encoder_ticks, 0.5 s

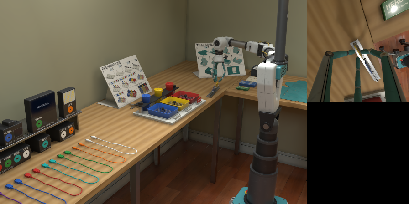R joints 87 67 -82 53 -94 91 38, 570 -607 919, 0 0 -100, -61 79 0, 21, tips 0 -17 199, 14 9 200, -15 8 199. Torso joints 335. Base. Camera -470 2017 1794, 49 -80 -35, -85 -52 0
3042,2812,1115,2646,983,3079,2476,21,0,-17,199,14,9,200,-15,8,199,335,0,0,2048

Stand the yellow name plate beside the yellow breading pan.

3012,2808,1112,2649,989,3052,2483,20,0,-16,199,13,7,200,-14,8,199,335,0,0,2048
